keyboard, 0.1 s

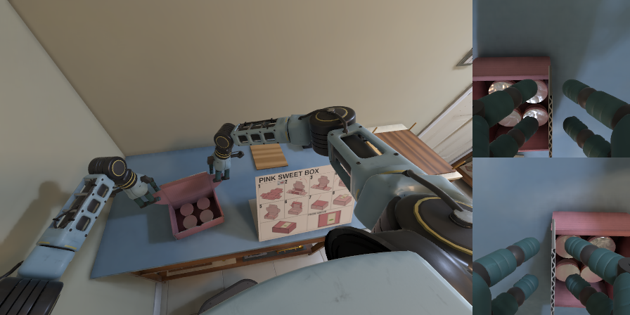R -78 621 417, -21 98 -3, 37 5 -93, 20, tips 18 -17 131, 19 19 131, -19 21 131, -19 -20 131. L -320 620 321, 17 98 12, -37 -5 93, 20, tips 19 17 131, 19 -19 131, -19 -19 131, -19 19 131. Base. Head -26 50. Camera 796, 0 77 64, 100 0 0

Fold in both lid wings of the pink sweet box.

R> x9 thumb 0 2 0 index 0 -2 0 middle 0 -1 0 ring 0 1 0 L> x9 thumb 0 -2 0 index 0 1 0 middle 0 1 0 ring 0 -2 0
